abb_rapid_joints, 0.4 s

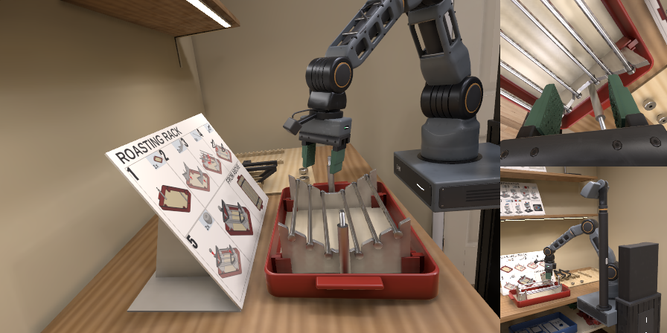R joints -37 20 105 -7 48 -15, 439 262 132, 14 0 -99, 82 -56 12, 56. Torso joints 519. Base. Camera 486 909 332, 17 -95 -28, -98 -13 -14
MoveAbsJ [-36.6,20.5,104.9,-6.5,48.2,-15.1], vmax, fine, tool0;
g_MoveTo 55.8;
Set_torso [519.0];
Set_base [0.0,0.0,0.0];

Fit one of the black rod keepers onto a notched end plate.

MoveAbsJ [-26.9,19.3,107.1,-9.0,42.4,-6.6], vmax, fine, tool0;
